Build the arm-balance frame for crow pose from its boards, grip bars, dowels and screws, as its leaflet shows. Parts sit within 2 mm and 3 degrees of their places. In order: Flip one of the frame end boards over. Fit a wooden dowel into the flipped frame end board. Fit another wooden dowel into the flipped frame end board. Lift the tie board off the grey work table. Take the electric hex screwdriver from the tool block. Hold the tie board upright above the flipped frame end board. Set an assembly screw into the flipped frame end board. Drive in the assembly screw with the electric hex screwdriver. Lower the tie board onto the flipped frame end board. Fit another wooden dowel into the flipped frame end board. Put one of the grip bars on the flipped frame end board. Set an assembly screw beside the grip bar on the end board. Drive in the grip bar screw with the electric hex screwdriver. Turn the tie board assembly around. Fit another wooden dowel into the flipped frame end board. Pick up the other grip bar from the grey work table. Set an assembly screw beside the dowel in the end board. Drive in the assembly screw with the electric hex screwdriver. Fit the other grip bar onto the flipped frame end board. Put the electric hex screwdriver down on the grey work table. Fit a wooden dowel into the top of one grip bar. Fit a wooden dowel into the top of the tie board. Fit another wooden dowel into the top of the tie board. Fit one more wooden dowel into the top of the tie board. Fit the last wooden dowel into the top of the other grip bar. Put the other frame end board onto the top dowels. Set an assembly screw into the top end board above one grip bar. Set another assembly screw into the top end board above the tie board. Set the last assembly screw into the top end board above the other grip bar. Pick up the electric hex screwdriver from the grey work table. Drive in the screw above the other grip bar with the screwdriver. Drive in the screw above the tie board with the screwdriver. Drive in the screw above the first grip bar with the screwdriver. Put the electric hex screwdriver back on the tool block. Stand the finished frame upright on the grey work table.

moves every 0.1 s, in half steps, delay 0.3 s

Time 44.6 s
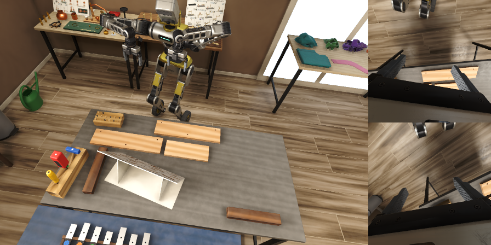C551 R428726561500600500589500455110e379681613 L504714536500600500589500455110e572655558

hold
B500500503
B500500512
B500500525
L502500500 B500500538
R502500500 B500500549
L502500500 B500500557
R502500498 B500500565
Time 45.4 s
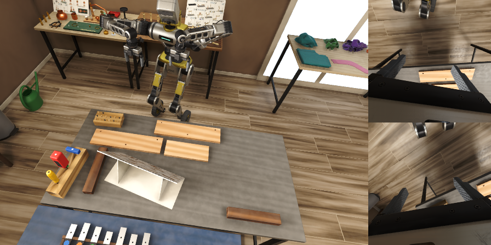C551 R432726557500600500591500460110e380681609 L509714537500600500592500460110e575655561

B500500571
B500500575
B500500576
B500500575
B500500572
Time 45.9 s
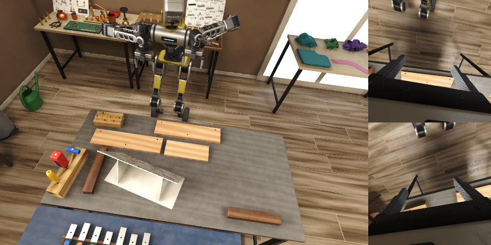C551 R453726544500600500598500483110e390681584 L533714543500600500598500483110e590655581

B500500568
B500500561
B500500553
B500500543
R498500500 B500500531
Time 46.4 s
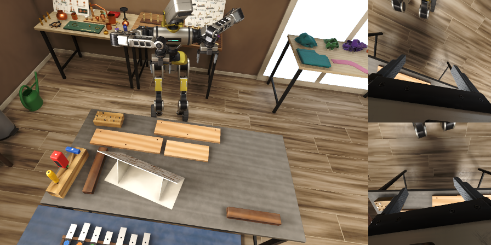C551 R479726537500600500599500510110e408681557 L557714557500600500599500510110e602655610

B500500519
R498500500 B501500508
R498500500 L498500498 B507500506
B517500512
B529501523
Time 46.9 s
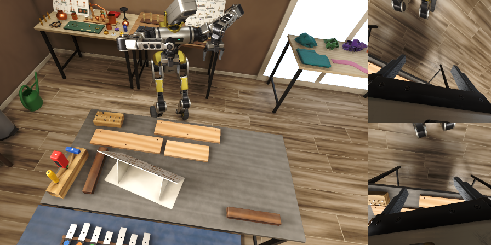C551 R492726536500600500597500522110e421681545 L566714566500600500597500523110e605655626

B540501532
B550502539
R502500498 L502500500 B557502544
B561503548
B563503551
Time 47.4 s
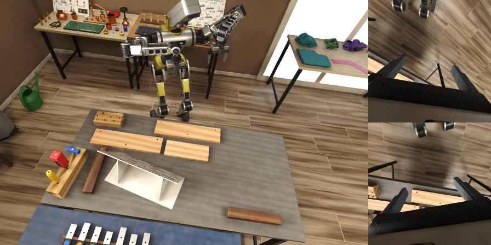C551 R503726522500600500595500530110e430681530 L575714558500600500595500530110e608655622

B564503551
B563503550
B559503547
R500500502 B553502542
B545501536
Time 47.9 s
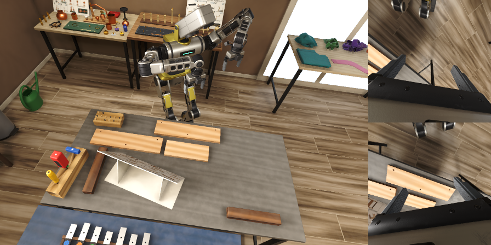C551 R535726493500600500588500547110e461681488 L599714542500600500588500547110e619655612

B536501529
B526501521
B514500511
L498500500 B504500501
R496498500 B500500491
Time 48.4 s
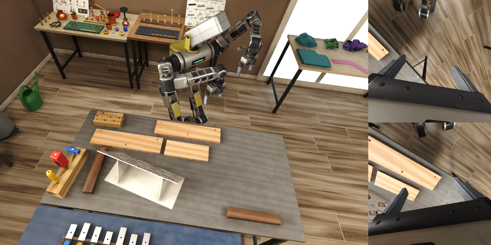C551 R563726476500600500581500559110e492681458 L619714533500600500581500559110e630655605

R498500500 B500500480
B501500469
R498500498 L498500498 B501500459
B501500450
R498500500 B502500442
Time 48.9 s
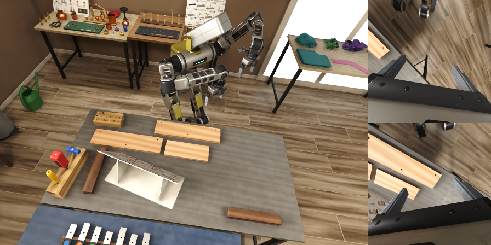C551 R561726473500600500582500557110e493681456 L619714529500600500582500557110e632655600

L500500498 B502500436
B502500430
B502500425
B502500422
B501499422
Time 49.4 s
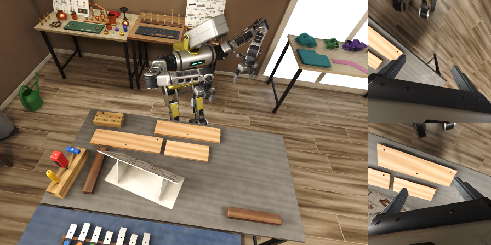C551 R540726468500600500592500538110e471681464 L609714509500600500592500538110e637655578

B501499422
R498500500 B502500424
B502500428
B501500433
B501500439
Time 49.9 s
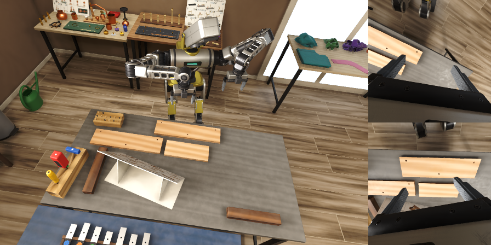C551 R510726467500600500600500509110e444681484 L588714487500600500600500509110e635655545

B501500447
R502500500 B501500456
B501500465
R502498500 B501500476
L502500500 B500500487
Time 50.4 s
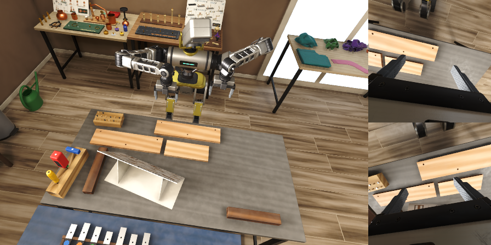C551 R488726473500600500599500486110e426681506 L568714474500600500599500486110e626655518

R502500500
R502500500 L502500502
hold
hold
hold
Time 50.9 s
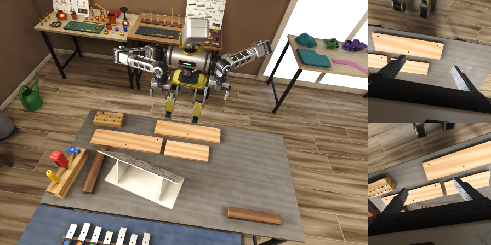C551 R482726475500600500598500480110e422681513 L562714471500600500598500480110e622655510

hold
R502500500
R506502501502502496500
R514504505503506494500
R521506508507510489500e502496500
R531508511509514485500e502492502
R537508515511520483500e502498500
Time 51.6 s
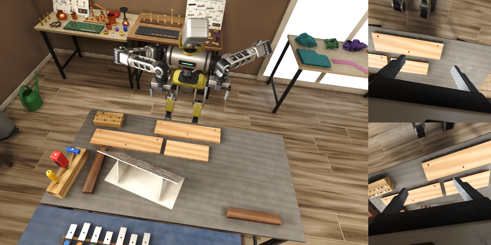C551 R483726475501600501598499479110e422681513 L562714471500600500598500480110e623655510

R546508516514524479500e502500498
R552506518518528476500e504498498
R558502519522532474500e504498498
R564500518526538472500e504498498
R567494514529544469500e504498498
